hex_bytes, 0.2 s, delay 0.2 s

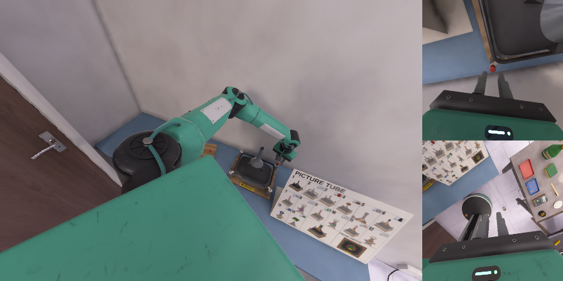R 491 305 -125, 1 100 0, 65 0 -76, 18. L 414 708 495, 12 99 10, -62 0 78, 26. Base. Head 59 47. Camera 843, 0 73 68, 100 0 0

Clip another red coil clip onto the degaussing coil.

800800800800800800D6480888D6037F27F67C8C3E800800800800800
